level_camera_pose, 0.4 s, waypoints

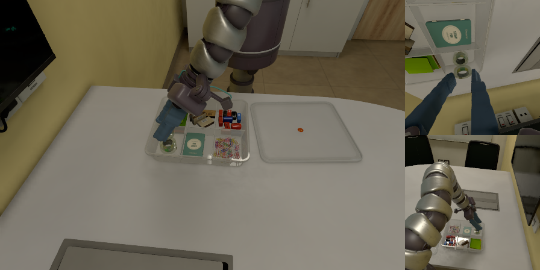R -116 463 431, -53 84 -12, 4 -11 -99, 47. Camera 550, -1 73 68, 100 1 0
R471616358447584488504489401047

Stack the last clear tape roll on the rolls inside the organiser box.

R471621358447584488504489401041
